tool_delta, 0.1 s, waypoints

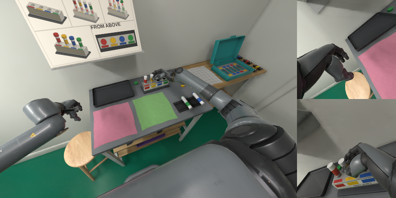R 36 505 621, -91 40 -9, -10 -2 99, 15, tips 17 32 123, 25 64 124, 6 62 124, -14 43 56. L -384 491 290, 0 100 0, 38 0 -92, 48, tips 17 -15 124, 26 -79 125, 6 -79 124, -13 -40 67. Base. Head -22 51. Camera 1412, 0 78 63, 100 0 0

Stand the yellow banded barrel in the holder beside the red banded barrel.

R498500501500500500487t500499500i500501500m500501500r500500500 L500499500500500501501t500501500i500500500m500500500r500500500 B500500500 E501500
